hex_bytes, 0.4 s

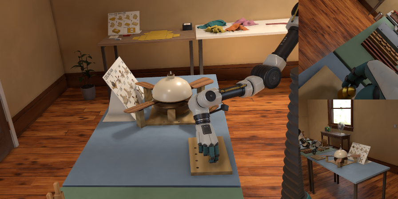R 182 709 1067, 0 100 -1, 12 -1 -99, 18, tips 15 32 124, 24 65 125, 6 63 124, -10 40 61, -21 39 55. Base. Camera 1524, -4 38 92, 100 9 0

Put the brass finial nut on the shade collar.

7A340A5D97FB7F1C0BF7E8008008007FF7F17FD8008008008027FE7DD7F98017E6800800800
